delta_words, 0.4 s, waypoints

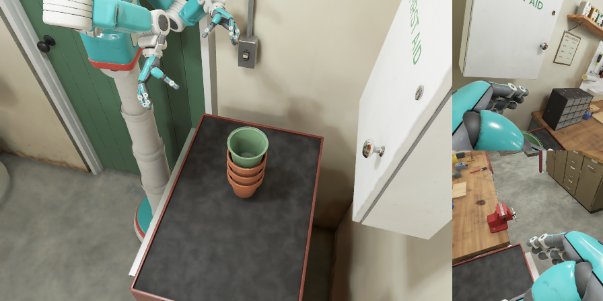R -147 573 582, 57 61 -55, -80 26 -54, 63, tips 10 -8 81, 14 69 82, 3 70 83, -8 70 80, -19 69 68. L -21 548 768, -33 28 -90, -91 14 38, 63, tips 10 8 81, 14 -69 82, 3 -70 83, -8 -70 80, -19 -69 68. Camera 1015, 0 80 60, 100 0 0

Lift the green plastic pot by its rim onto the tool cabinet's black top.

R down 11 near 1 tipaway 0 L down 11 tipaway 0
